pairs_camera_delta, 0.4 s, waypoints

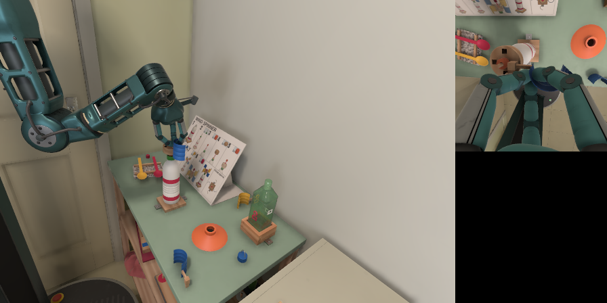R -173 -32 709, 1 75 66, 12 65 -75, 0, tips 0 -7 151, 9 5 152, -6 4 152. Base. Camera 587, 11 -90 -43

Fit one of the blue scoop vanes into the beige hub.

position x=+0 y=-4 z=-2 rotation rx=-0.1 ry=+0.0 rz=+0.0 grip=+15 thumb thumb_x=+0 thumb_y=-9 thumb_z=+0 index index_x=+6 index_y=+4 index_z=-1 middle middle_x=-9 middle_y=+5 middle_z=+0 | base forward=+0 left=+0 turn_left=+0.0
